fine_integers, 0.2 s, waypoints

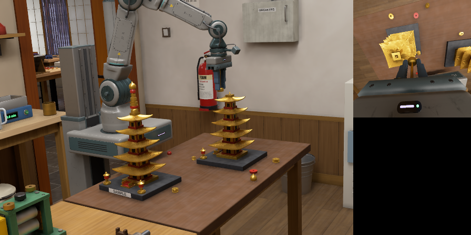R 434 193 319, 1 0 -100, -10 -99 0, 23. Base. Camera 1372 -1443 631, -56 80 -22, 82 57 -6
43411,19296,31926,31331,-1629,104,2343,0,0,0

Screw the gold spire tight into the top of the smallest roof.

43587,21646,31941,31432,-474,132,0,9,0,-1
